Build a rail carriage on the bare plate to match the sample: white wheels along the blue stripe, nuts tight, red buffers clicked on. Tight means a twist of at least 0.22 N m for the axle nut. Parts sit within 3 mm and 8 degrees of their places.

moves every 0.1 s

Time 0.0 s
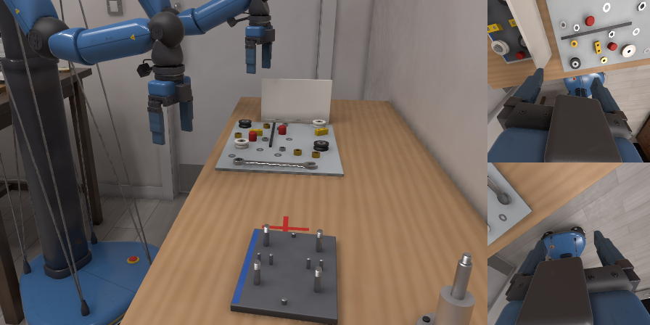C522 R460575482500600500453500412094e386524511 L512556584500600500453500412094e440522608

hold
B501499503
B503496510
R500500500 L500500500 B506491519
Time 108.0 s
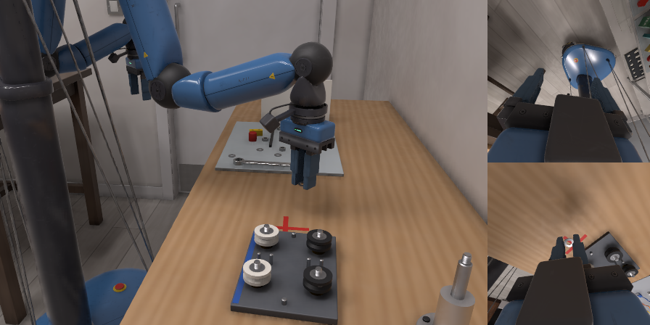C522 R530586437500600501569501428019e463544476 L410584613500600500559500419094e356544558

R498500446
R498500446
R498499445
R498499445
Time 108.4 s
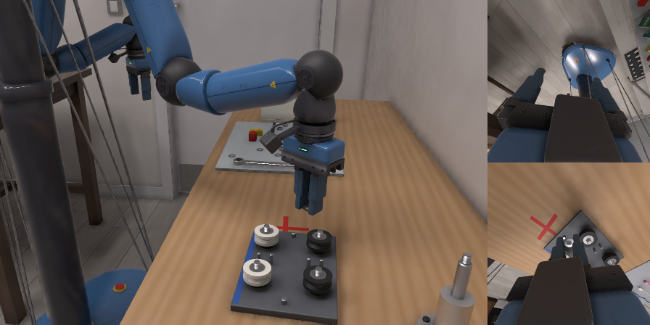C522 R529586416500600501569501428019e469539464 L410584613500600500559500419094e356544558

R498500447
R499500449
R499500453
R499500462
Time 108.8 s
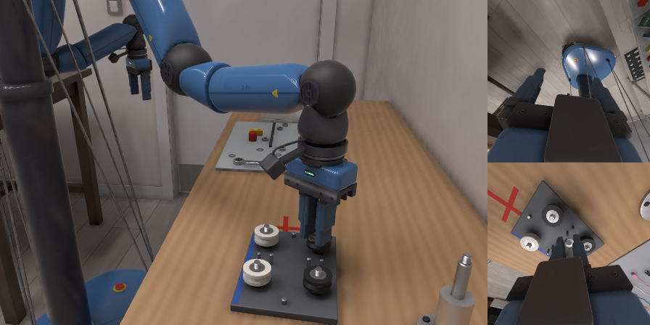C522 R529586390500600501569501428019e475530449 L410584613500600500559500419094e356544558

R499501471
R499502480
R500503487
R500504493
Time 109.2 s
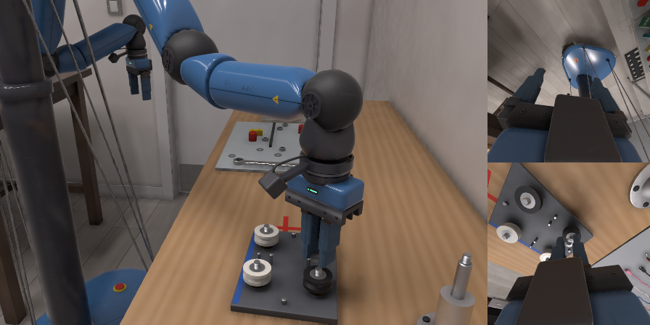C522 R528587380500600500569500428019e478524442 L410584613500600500559500419094e356544558

R500503496
hold
hold
hold
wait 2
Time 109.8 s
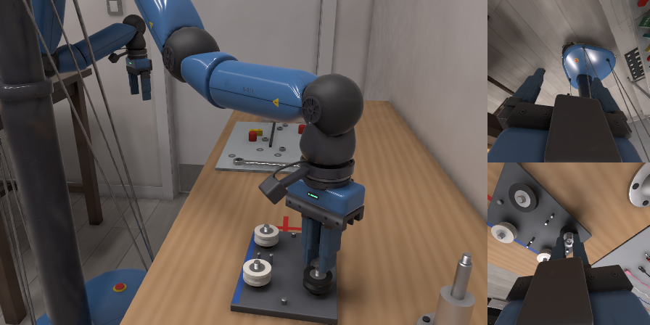C522 R528588379500600500569500428019e478523441 L410584613500600500559500419094e356544558

R501502500
R501504500
R501503499
R500502500
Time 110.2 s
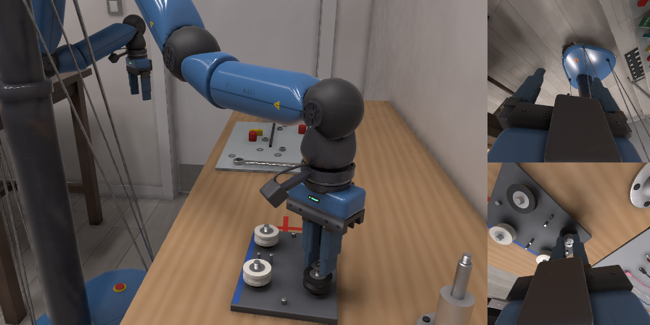C522 R529589379500600500569500428019e478523441 L410584613500600500559500419094e356544558

R500502500
R500503500
R500503500
R500504500
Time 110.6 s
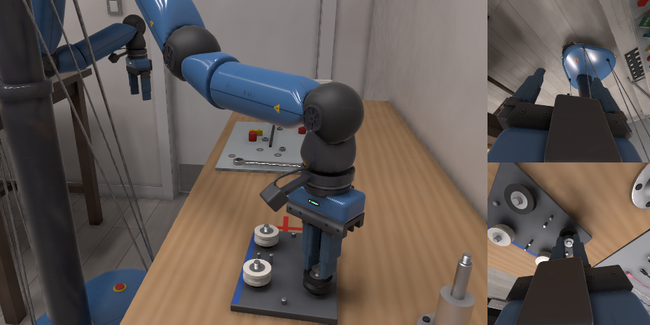C522 R529591379500600500569500428019e478523441 L410584613500600500559500419094e356544558

R500504500
R500503500
R500502500
hold
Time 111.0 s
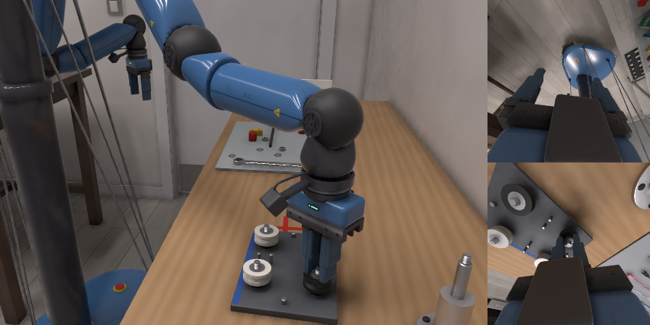C522 R529592379500600500569500428019e479523441 L410584613500600500559500419094e356544558

hold
R500500500500500500510
hold
hold
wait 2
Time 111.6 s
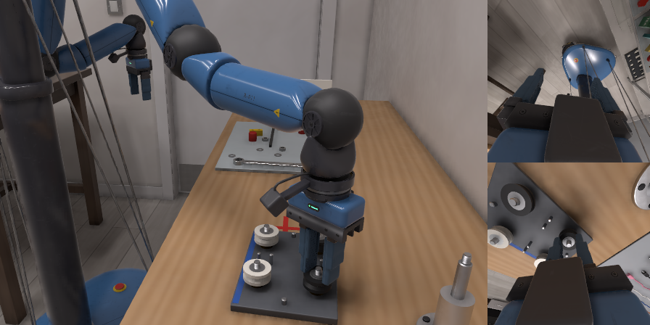C522 R529592379500600500569500428029e479522441 L410584613500600500559500419094e356544558

hold
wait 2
R499492500
R499485503
R496484515
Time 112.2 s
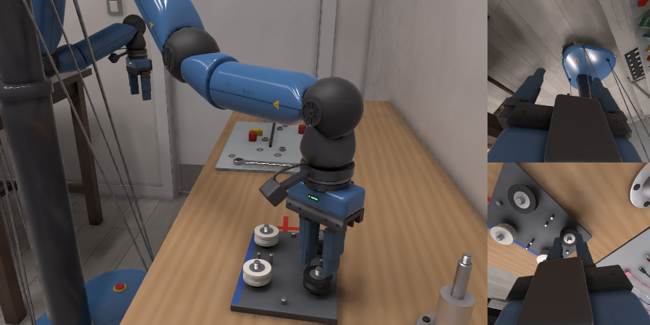C522 R528588380500600500569500428029e478524442 L410584613500600500559500419094e356544558

R492487532
R488492548
R485497559
R483500564
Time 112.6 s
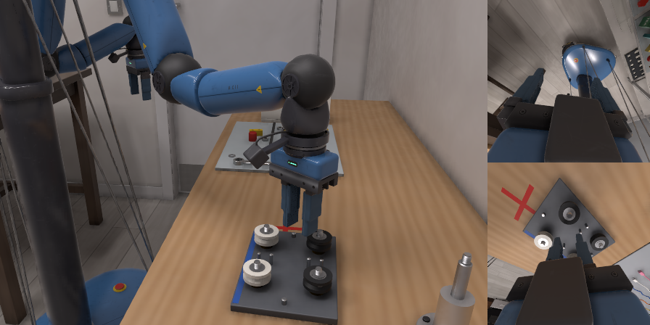C522 R524585399500600499569499428029e469537457 L410584613500600500559500419094e356544558

R483501564
R483501564
R483501564
R483500564
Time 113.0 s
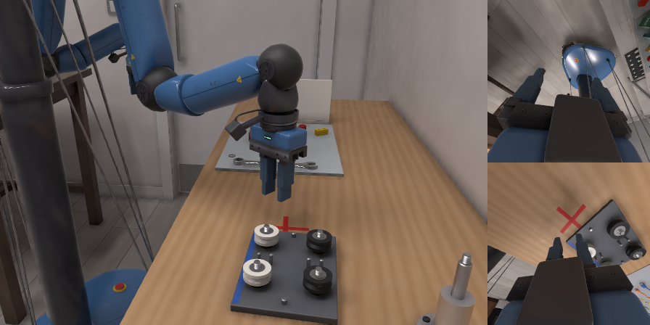C522 R516585427500600499569499428029e455546476 L410584613500600500559500419094e356544558

R483500564
R483501565
R484501564
R487500563
